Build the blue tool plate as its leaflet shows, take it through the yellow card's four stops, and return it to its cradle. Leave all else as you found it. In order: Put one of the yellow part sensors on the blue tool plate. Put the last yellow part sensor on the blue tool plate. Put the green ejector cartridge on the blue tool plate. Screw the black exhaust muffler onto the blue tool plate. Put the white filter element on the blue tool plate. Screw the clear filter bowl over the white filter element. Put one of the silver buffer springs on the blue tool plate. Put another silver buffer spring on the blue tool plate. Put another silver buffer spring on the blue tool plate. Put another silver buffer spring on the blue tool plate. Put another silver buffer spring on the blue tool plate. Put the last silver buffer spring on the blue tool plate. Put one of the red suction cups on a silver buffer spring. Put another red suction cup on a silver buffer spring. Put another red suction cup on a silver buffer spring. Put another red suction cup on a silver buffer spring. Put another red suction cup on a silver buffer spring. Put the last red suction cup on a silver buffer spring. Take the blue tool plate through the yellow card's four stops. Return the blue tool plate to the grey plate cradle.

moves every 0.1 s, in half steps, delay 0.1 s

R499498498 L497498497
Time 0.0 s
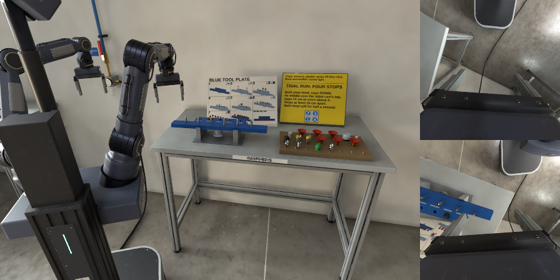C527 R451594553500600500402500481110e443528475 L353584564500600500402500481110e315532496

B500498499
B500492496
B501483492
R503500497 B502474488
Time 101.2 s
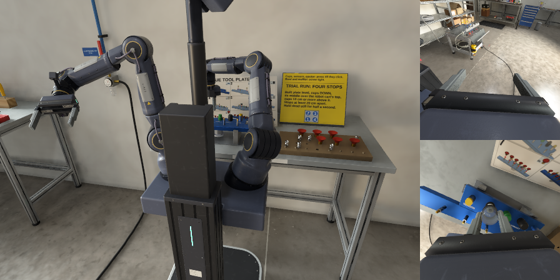C527 R499618577500600500595500531036e551549520 L370576443510541409401500489110e438525494

hold
hold
hold
R505498496
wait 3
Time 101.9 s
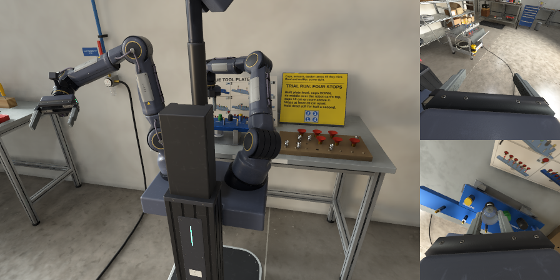C527 R499618577500600500595500531036e552549520 L370576443510541409401500489110e437525494

R500506497502490499500
R500514500502478499500
R502522499500472500500
R502528499500472500500
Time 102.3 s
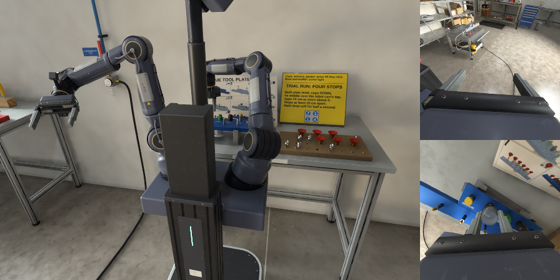C527 R499620577501600500592499540036e552550520 L370576443510541409401500489110e437525494

R500530497501474502500
R502528496501474502500
R503518497500484500500
R503510497500502500500
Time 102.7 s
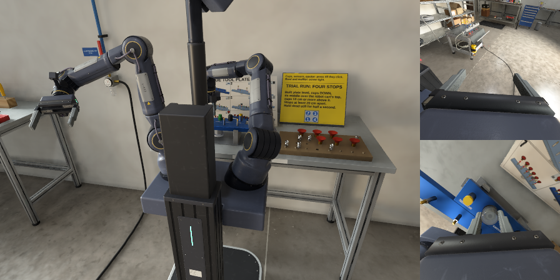C527 R499626577500600500583500556036e553552522 L370576443510541409401500489110e437525494

R500504497500544500500
R500502497500588500500
R502502499500610500500
R502502499500618500500
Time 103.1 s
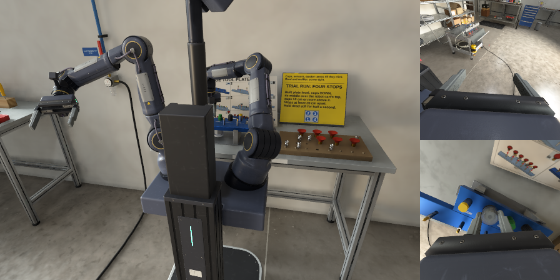C527 R499627577500600500598500520036e552551522 L370576443510541409401500489110e437525494

R503502497500616500500
R503502497500614500500
R504502499500616500500
R504502499500616500500
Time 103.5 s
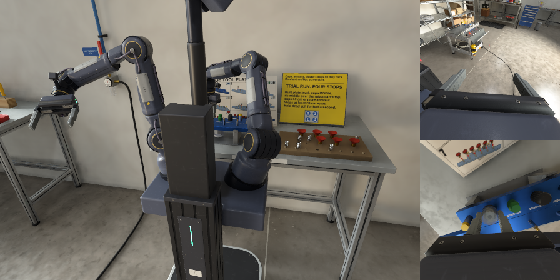C527 R498627577500600500582500442036e547548519 L370576443510541409401500489110e437525494

R506502498500618500500
R506502498500616500500
R505502496500614500500
R506502495500618500500
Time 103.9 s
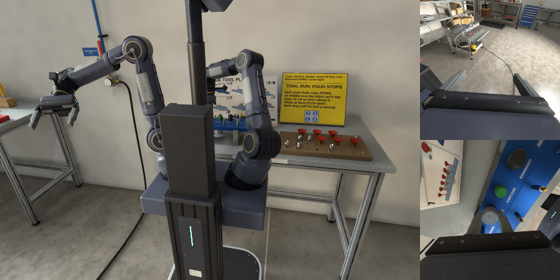C527 R498627578500600500514500401036e542546516 L370576443510541409401500489110e438525494

R506502495500618500500
R506502495500616500500
R506502495500618500500
R505502493499614498500e463492483
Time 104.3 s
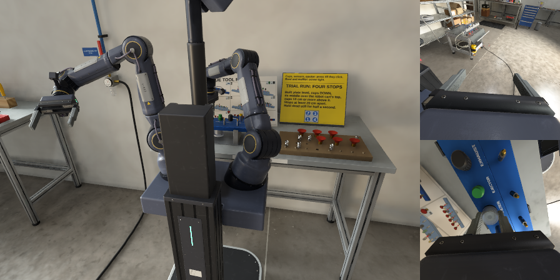C527 R498627578500600500436500423036e537544513 L370576443510541409401500489110e438525494

R505502493499616498500
R504500492500614500500
R504500492500616500500
R502500493500618500500
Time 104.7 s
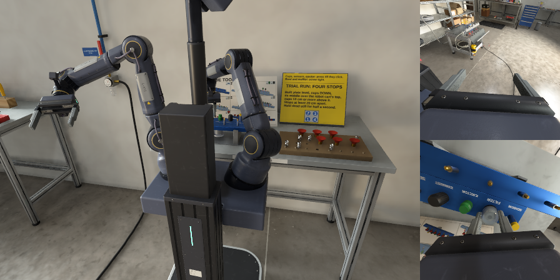C527 R499627578500600500400500494036e530542510 L370576443510541409401500489110e438525494

R502500493500618500500
R502500493498618501500
R501500494498618501500
R501500494500618500500
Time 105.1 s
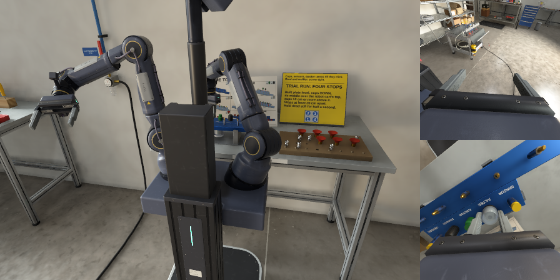C527 R499627578500600500428500570036e524542508 L370576443510541409401500489110e438525494

R501500494500616500500
R499500496500616500500
R499500496500616500500
R499500496500616500500e459514487
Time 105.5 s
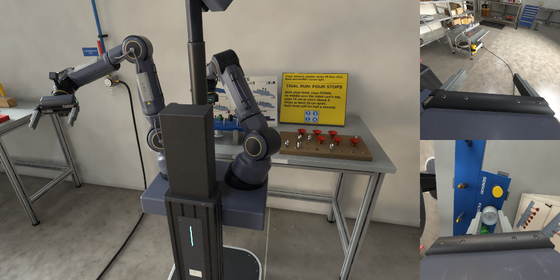C527 R499627577500600500503500600036e517543505 L370576443510541409401500489110e437525494

R499500498500614500500
R499500498500614500500
R499500498501616502500
R500500500501608502500
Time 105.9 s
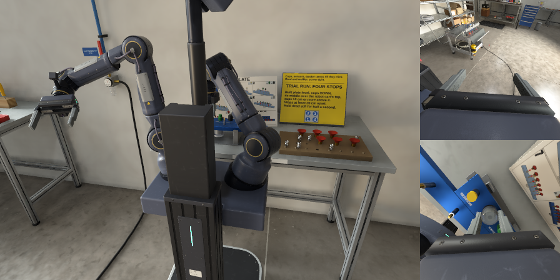C527 R499627577500600500575500566036e510546503 L370576443510541409401500489110e438525494

R500500500500570500500
hold
hold
hold
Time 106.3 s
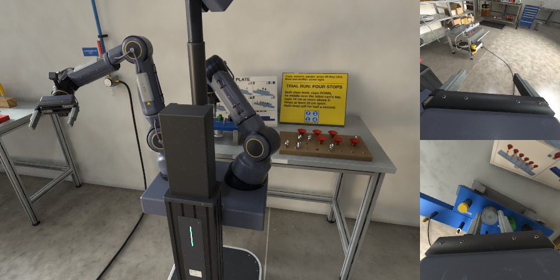C527 R499627577500600500595500530036e505548502 L370576443510541409401500489110e438525494

R502498499500500500500
hold
hold
hold
R502498499500500500500
hold
hold
hold
R502498499500500500513
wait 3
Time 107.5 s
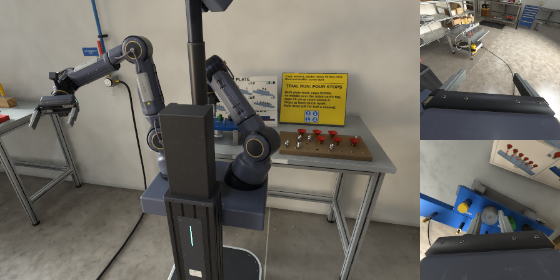C527 R499627577501600500595500530044e505548502 L370576443510541409401500489110e438525494

hold
hold
R500500497500496500500
R502500499501482502500
R503498500501462502500
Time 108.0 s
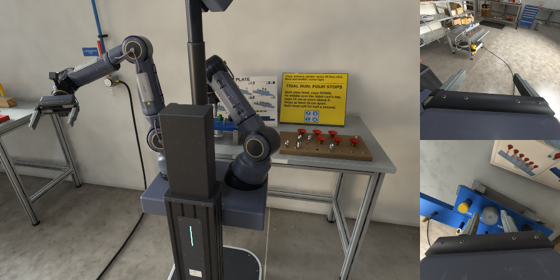C527 R499627577500600500595500532049e505548502 L370576443510541409401500489110e438525494

R504498499500430500500
R502500499500400500500
R500498497500390500500
R500498497500386500500
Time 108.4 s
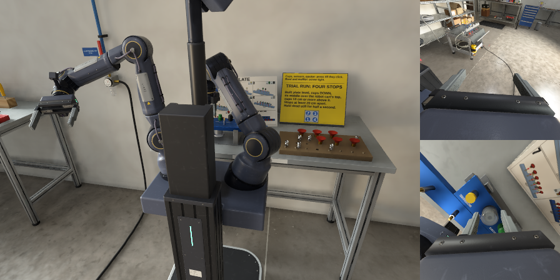C527 R499627577500600500563500577049e510546503 L370576443510541409401500489110e438525494

R502498499500386500500
R502498499500386500500
R502498499501386502500
R502498496500388500500
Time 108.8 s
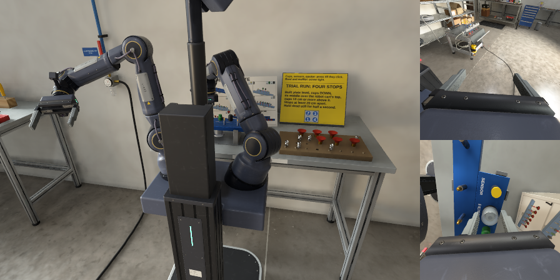C527 R499627577501600500486500599049e517544505 L370576443510541409401500489110e438525494

R503498497500388500500
R500498497498388501500
R502500499498386501500e526500513
R502498499500384500500
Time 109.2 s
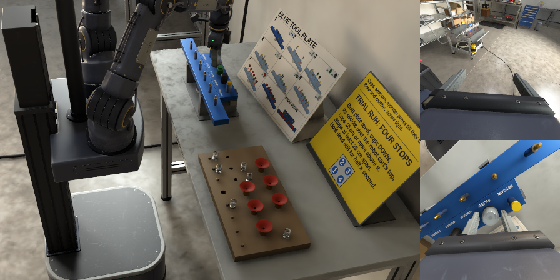C541 R519755647500600500513500599049e471671591 L340704696425541448443500582110e417653661

R498498498500384500500
R498498498500388500500
R500500498500388500500
R499498496500388500500
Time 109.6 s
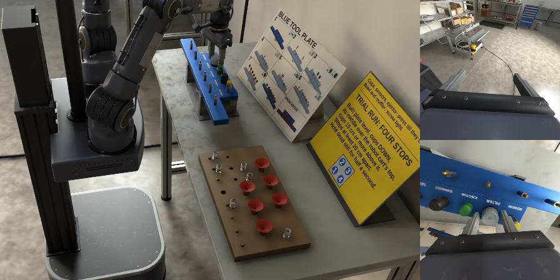C541 R520755648500600500435500576049e476671588 L340704696425541448443500582110e417653661

R499498496500386500500
R497498496500386500500
R498500498500386500500
R498500498500386500500
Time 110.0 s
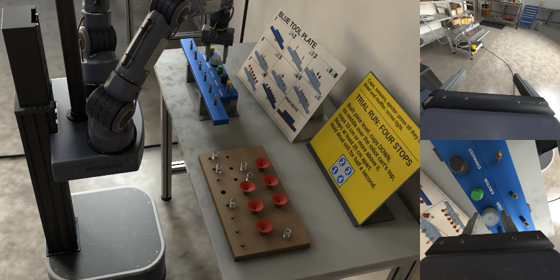C541 R520755647500600500400500506049e482672583 L340704696425541448443500582110e417653661

R500500498500384500500
R500498498500386500500
R500498498500386500500
R497498496500386500500
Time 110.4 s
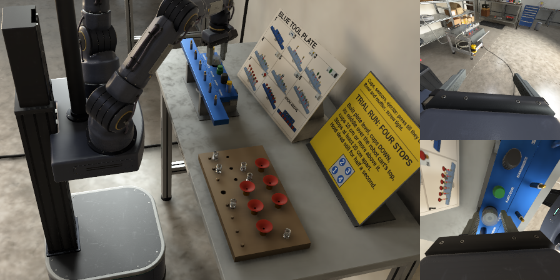C541 R520755647500600500428500431049e487674580 L340704696425541448443500582110e417653661

R497498496500386500500
R498498498500388500500
R500500498500388502500
R500500498500386502500
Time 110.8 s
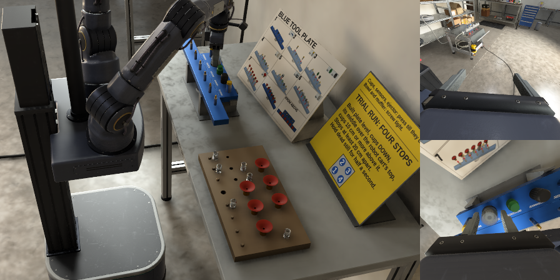C541 R519755647500600499502499400049e492676577 L340704696425541448443500582110e417653661

R500498498502388500500
R498498498502398500500
R497498496500436500500
R497498496500476500500
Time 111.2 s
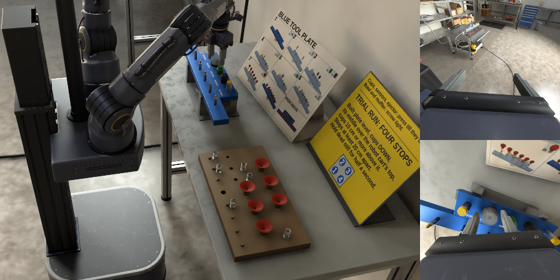C541 R520755648500600500570500429049e497680574 L340704696425541448443500582110e417653661

hold
R500498498500500500460
R500498498500500500460
R498500498500500500460
